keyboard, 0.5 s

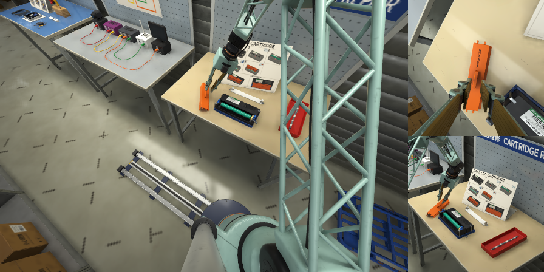R 42 656 737, -39 92 0, 92 39 -1, 27. Camera 759, 0 88 48, 100 0 0

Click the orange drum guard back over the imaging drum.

> a8 f13 w2 e1 j1
